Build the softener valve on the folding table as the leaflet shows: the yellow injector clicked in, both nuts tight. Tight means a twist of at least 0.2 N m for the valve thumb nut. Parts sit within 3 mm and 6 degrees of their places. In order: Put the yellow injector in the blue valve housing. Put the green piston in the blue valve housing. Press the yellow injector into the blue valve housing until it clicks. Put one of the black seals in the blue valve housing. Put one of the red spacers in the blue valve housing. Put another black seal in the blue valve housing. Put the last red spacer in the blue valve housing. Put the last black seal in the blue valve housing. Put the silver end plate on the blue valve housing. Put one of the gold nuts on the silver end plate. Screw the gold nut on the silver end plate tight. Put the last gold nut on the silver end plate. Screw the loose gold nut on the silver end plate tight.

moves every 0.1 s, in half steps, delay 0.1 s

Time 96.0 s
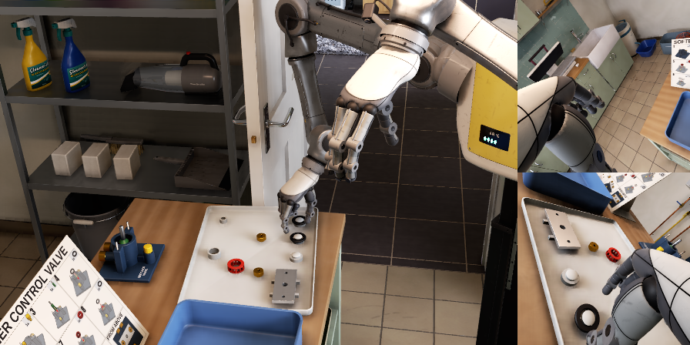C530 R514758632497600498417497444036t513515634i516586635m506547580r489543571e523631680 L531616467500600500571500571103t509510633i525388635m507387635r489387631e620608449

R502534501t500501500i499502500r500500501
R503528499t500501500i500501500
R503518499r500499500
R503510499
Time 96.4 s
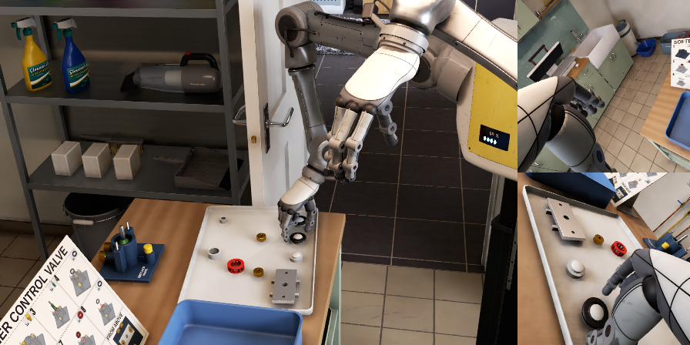C530 R514766632497600498417496444036t513515634i516586635m506547580r489544572e523638681 L531616467500600500571500571103t509510633i525388635m507387635r489387631e620608449

hold
R503500499
hold
hold
hold
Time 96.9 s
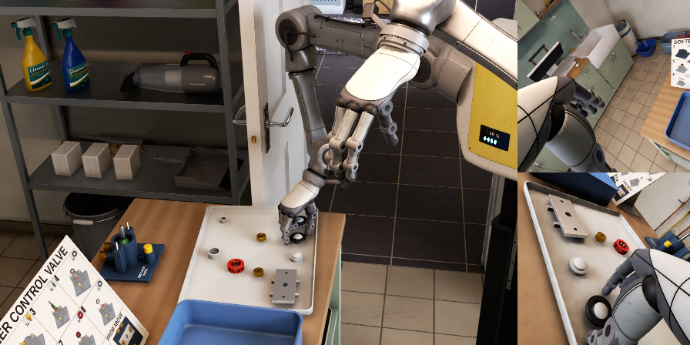C530 R514767632497600498417496444036t513515634i516586635m506547580r489543571e523640681 L531616467500600500571500571103t509510633i525388635m507387635r489387631e620608449

Ri500498500
Rt501504500i500495500
hold
Ri500495500
Rt501503500i500495500
Rt501503500i500495500
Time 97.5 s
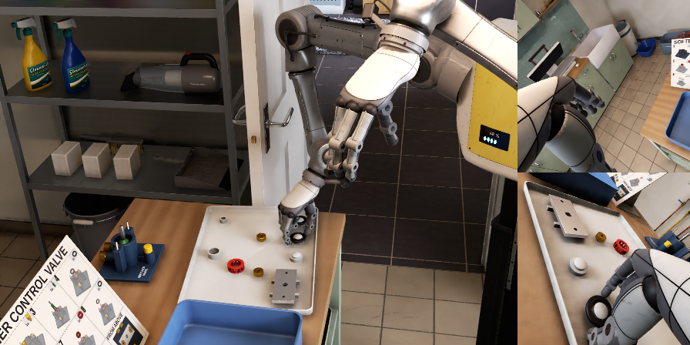C530 R514767632497600498417496444030t513518634i517581635m506547580r489543571e523640681 L531616467500600500571500571103t509510633i525388635m507387635r489387631e620608449

Rt501504500i500495500
Rt501504500i500495500
Rt500502500i500498500
Rt500505499i500494499m500500498r500501498
Rt500505499m500500496r500500497
Rt500507499i500493499r500500497
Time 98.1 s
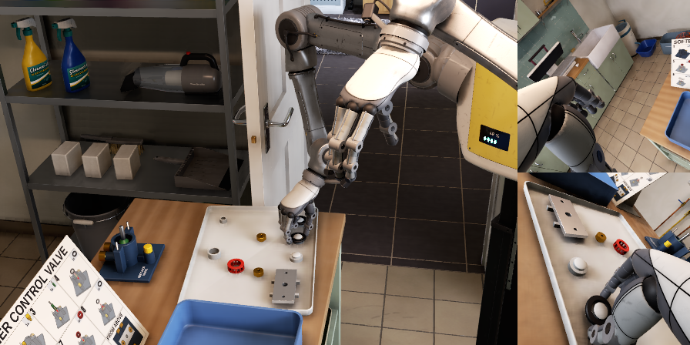C530 R514767632497600498417496444025t514521634i517577636m506547579r489544570e523640681 L531616467500600500571500571103t509510633i525388635m507387635r489387631e620608449

R502496501t500507499m500500497r500500497
R502486501t500507499m500500497r500500497
R500474500t500507499m500500497r500500497
R492456498500502500500
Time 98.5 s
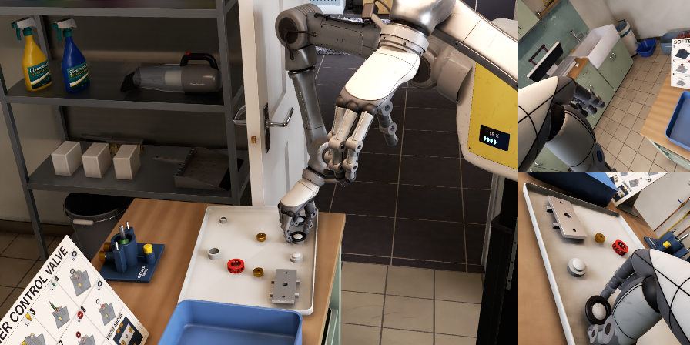C530 R514766632497600498417496444024t514521634i516577636m506547574r489544566e523639681 L531616467500600500571500571103t509510633i525388635m507387635r489387631e620608449

R475442497t500507499m500500498r500501498
R445436493500502500500
R419438489500502500500
R402446487500504500500t500507499r500501499
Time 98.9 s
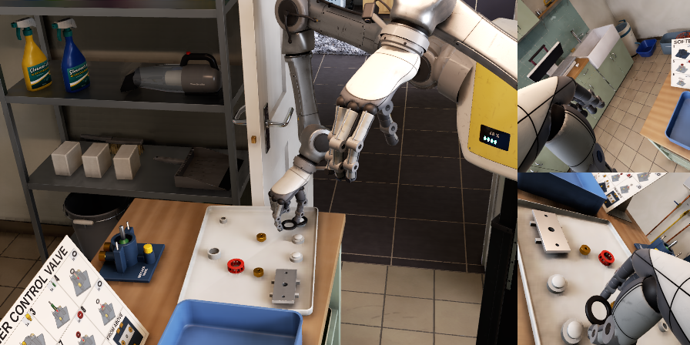C530 R506755631497600498417497445024t514522634i516577636m507547572r489544564e523628680 L532616467500600500571500571103t509510633i525388635m507387635r489387631e620608449

R394454488t500506499
R393460487499502502500t500506499
R393464487499502502500t499506499
R390466488500504500500t499506499
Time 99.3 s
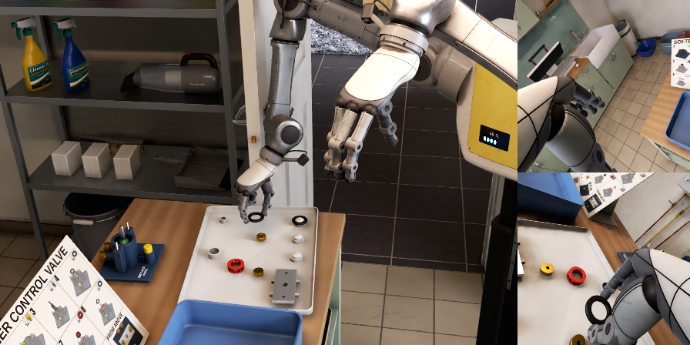C530 R484746628497600498415497447024t514522634i516577636m507547572r489545563e523620677 L531616467500600500571500571103t509510633i525388635m507387635r489387631e620608449

R393468487t499506499
R412472488501502503500t499506499
R433480492501502503500t499506499e496522503
R445482493t499506499e502530510
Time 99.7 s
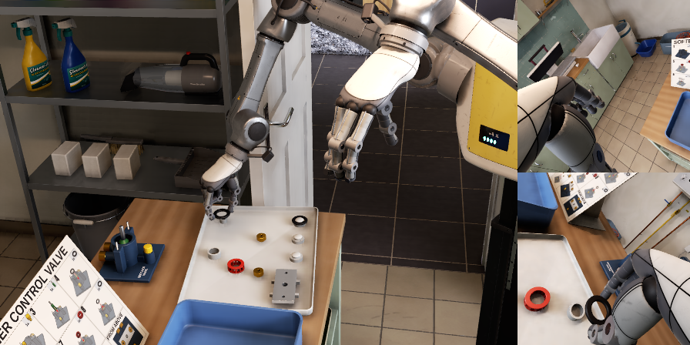C530 R463741625497600499415497448024t514521634i516577636m507547572r489545563e521621676 L531616467500600500571500571103t509510633i525388635m507387635r489387631e620608449

R445482498t499506499i501493498e505538512
R425478494499502502500t499506499
R402474490499504502500t499506499e485560495
R390474488t499507499i501494499e474562481
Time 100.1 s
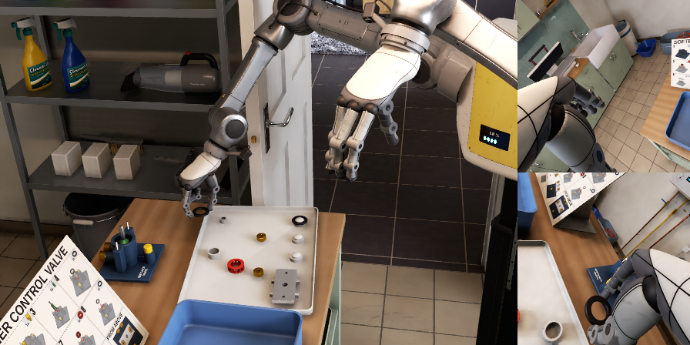C530 R449737623497600498414497449024t514521634i516576635m507547572r489545563e522628678 L532616467500600500571500571103t509510633i525388635m507387635r489387631e620608449

R385474484501502503500t499507499e465564467
R387480485501502503500t499507499e462576459
R387482485501504503500t499507499
R391490486t499507499
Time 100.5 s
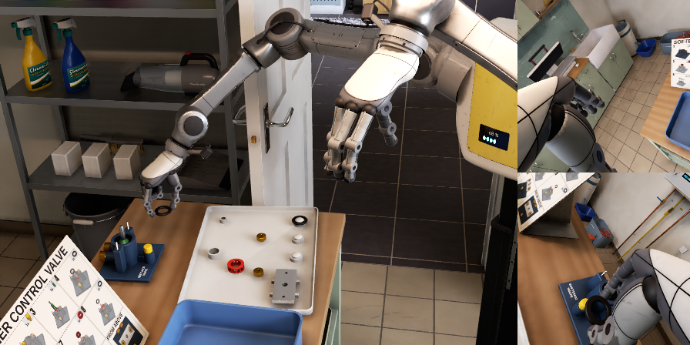C530 R426734620498600498413497451025t514521634i517576635m507547572r489545563e516641673 L531616467500600500571500571103t509510633i525388635m507387635r489387631e620608449

R397496487501504503500t499507499
R415506487t499507499
R436512489t499507499
R462514490t499507499
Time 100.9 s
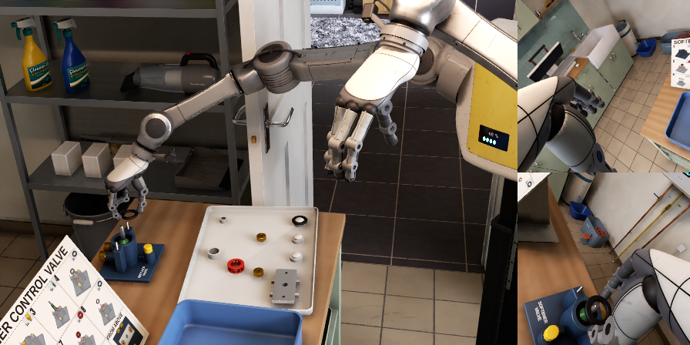C530 R406734618499600498412498453025t514521634i517576635m507547572r489545563e508657658 L531616467500600500571500571103t509510633i525388635m507387635r489387631e620608449

R485510495t499507499
R497504496t499507499
Rt499507499
Rt499507499
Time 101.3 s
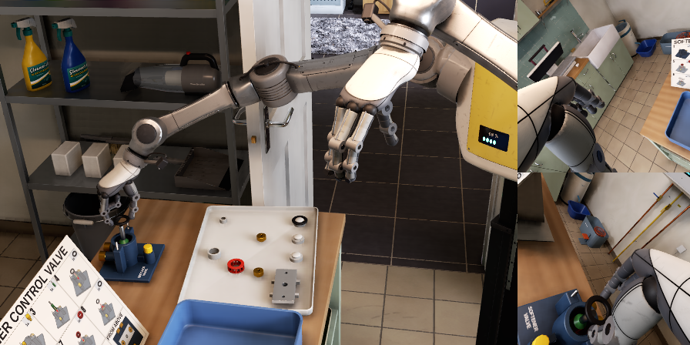C530 R402737617497600498412497453025t514521634i517576635m507547572r489545563e505663651 L531616467500600500571500571103t509510633i525388635m507387635r489387631e620608449

Rt499507499
Rt499507499
Rt499507499
Rt499507499
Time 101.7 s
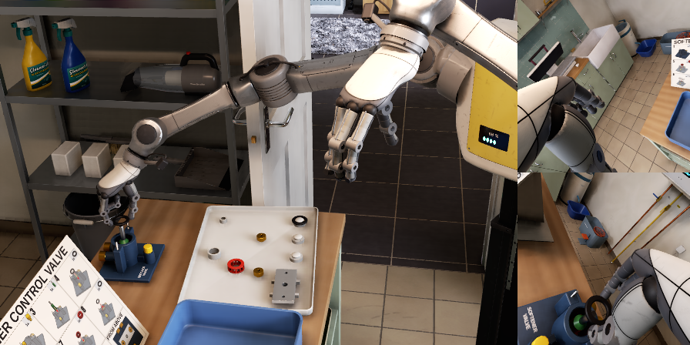C530 R402737617497600499412497453025t514521634i517576635m507547572r489545563e505663650 L531616467500600500571500571103t509510633i525388635m507387635r489387631e620608449

R506494501t499507499
Rt499507499
Rt499507499
Rt499507499
Rt499507499
R503500499t499507499
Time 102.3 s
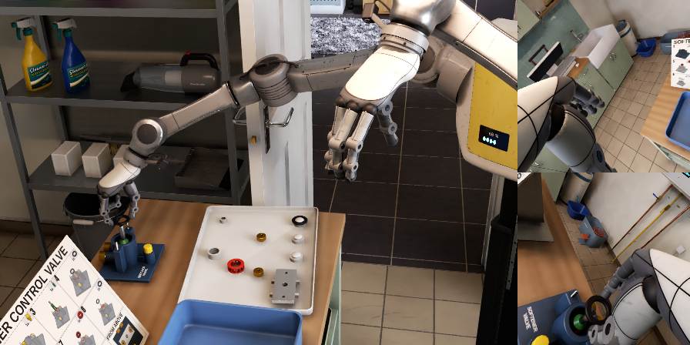C530 R402737617497600499412497453025t514521634i517576635m507547572r489545563e505663651 L531616467500600500571500571103t509510633i525388635m507387635r489387631e620608449

R501510498t498507499
R501522498t498507499
R501534498t498507499
R503538499t498507499
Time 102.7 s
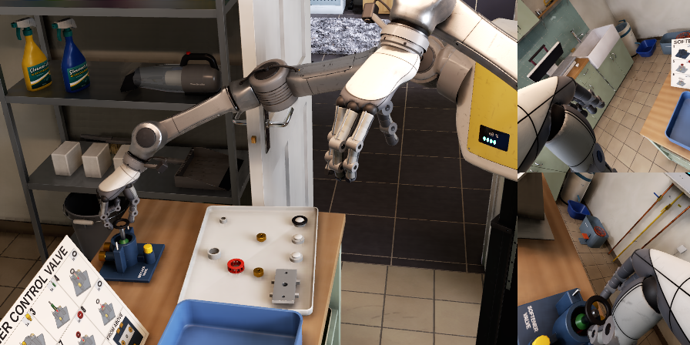C530 R401740617497600499412497453025t514521634i517576635m507547572r489545563e505665649 L531616467500600500571500571103t509510633i525388635m507387635r489387631e620608449

R505536498t498507499
R506526501t498507499
R506516501t498507499
R506508501t498507499
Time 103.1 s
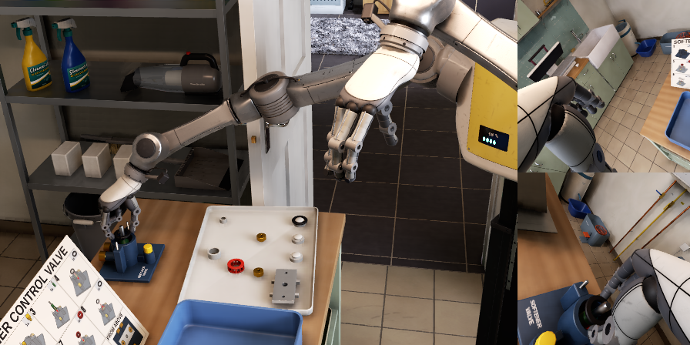C530 R401748617497600499412497453025t514521634i517576635m507547572r489545563e505671644 L531616467500600500571500571103t509510633i525388635m507387635r489387631e620608449

R504500500t498507499
Rt498507499
Rt498507499
Rt498507499
Rt499504500i500497500
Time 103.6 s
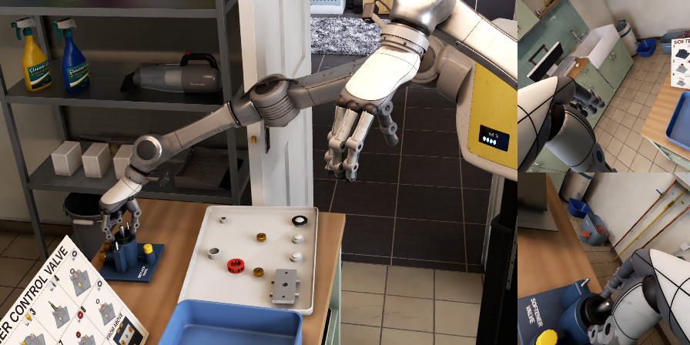C530 R401748617497600499412497453025t514521634i517576635m507547572r489545563e505672643 L531616467500600500571500571103t509510633i525388635m507387635r489387631e620608449

Rt500501500i500501500
Rt500499500
hold
Rt500499500i500501500
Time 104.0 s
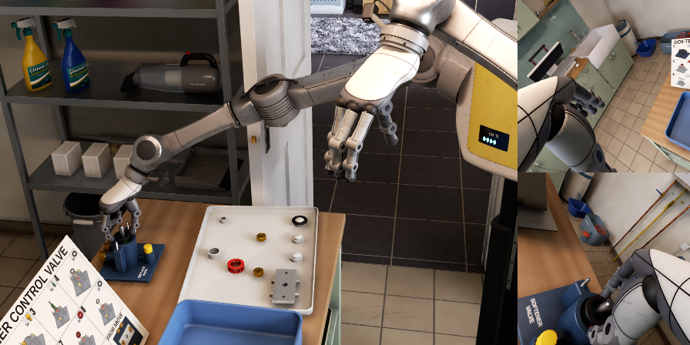C530 R401749617497600499412497453027t514520634i516578635m507547572r489545563e505672643 L531616467500600500571500571103t509510633i525388635m507387635r489387631e620608449

Rt500499500
Rt499495500i500505500
Rt499493500i500508500m500500504r500499504
Rt499496500m500500506r500499505
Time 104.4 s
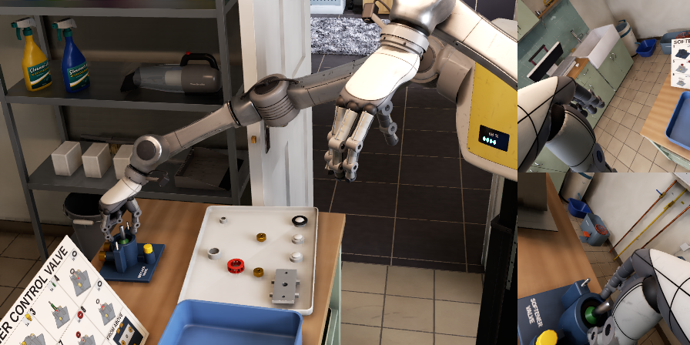C530 R401749617497600499412497453031t513517634i516580635m507547572r489545563e505672643 L531616467500600500571500571103t509510633i525388635m507387635r489387631e620608449

Ri500505500m500500506r500499506
Rt500501500m500500504r500499504
Rr500499503
Rm500500502
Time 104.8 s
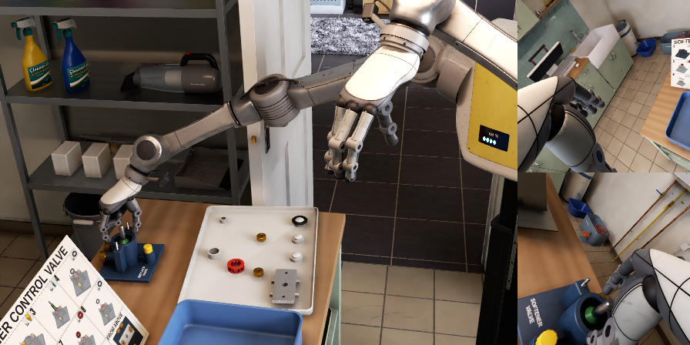C530 R401749617497600499412497453036t513514634i516587635m506547579r489543570e505672643 L531616467500600500571500571103t509510633i525388635m507387635r489387631e620608449

hold
R504488500
R504474500
R509456500
R516438499
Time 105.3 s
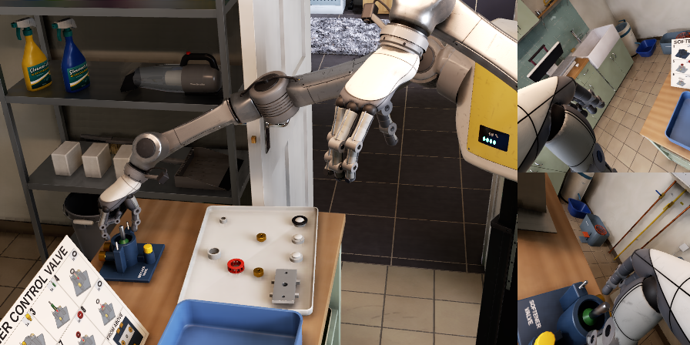C530 R401746617497600499412497453036t513515634i516587635m506547580r489543571e505671644 L531616467500600500571500571103t509510633i525388635m507387635r489387631e620608449

R536436495498502499500
R568446489
R596466485
R607480481
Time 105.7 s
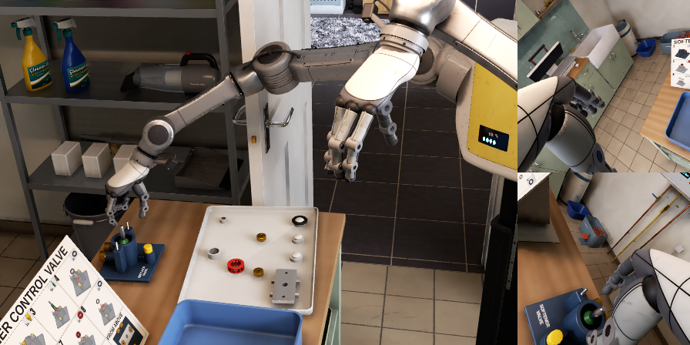C530 R410735615497600499411496454036t513515634i516587635m506547580r489543571e507657658 L531616467500600500571500571103t509510633i525388635m507387635r489387631e620608449

R600492482499498497500
R579496481500498496500e508442515
R560498483e494438490 Le494500504
R554498486e488434479
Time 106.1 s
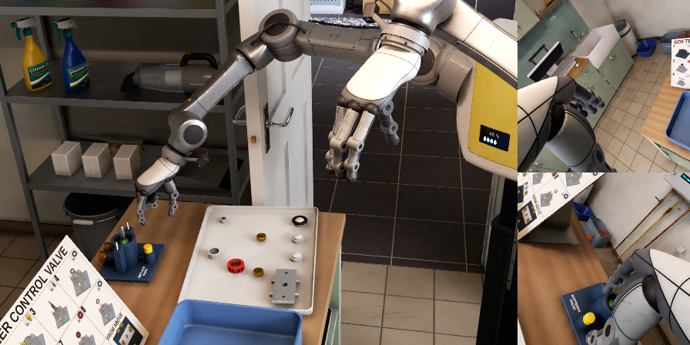C530 R428734612497600499412497453036t513515634i516587635m506547580r489543571e512640667 L532616467500600500571500571103t509510633i525388635m507387635r489387631e620608449

R554496491e491432478
R557498492e492440476
R556498494
R557500492501502498500
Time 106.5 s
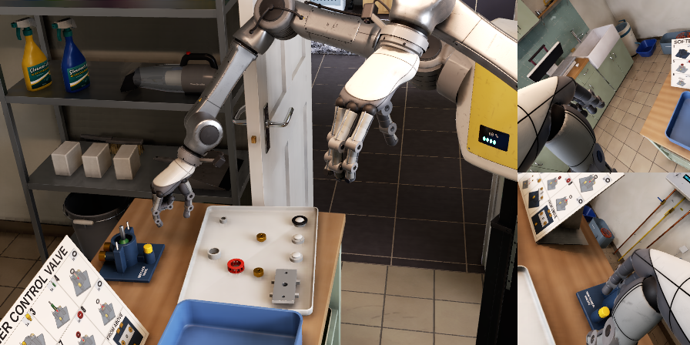C530 R438734610498600498412497453036t513515634i516587635m506547580r489543571e510625663 L531616467500600500571500571103t509510633i525388635m507387635r489387631e620608449

R565502490
R581506484501500498500e501468489
R598516486e510492512
R605530489504500497500e509512518
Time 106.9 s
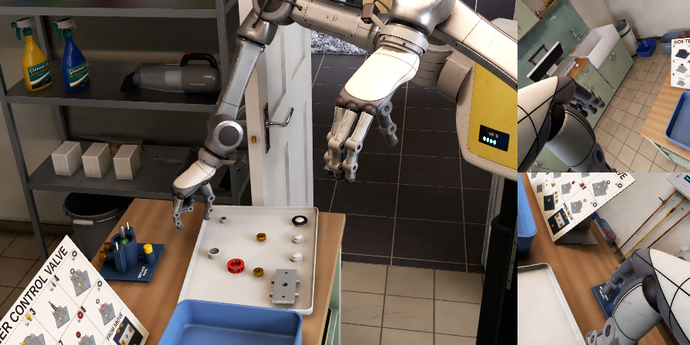C530 R452735608498600498411498454036t513515634i516587635m506547580r489543571e510616659 L531616467500600500571500571103t509510633i525388635m507387635r489387631e620608449

R597542490e498526508
R580560488501500498500e487542498
R559568489e479554488
R538564492e479554483
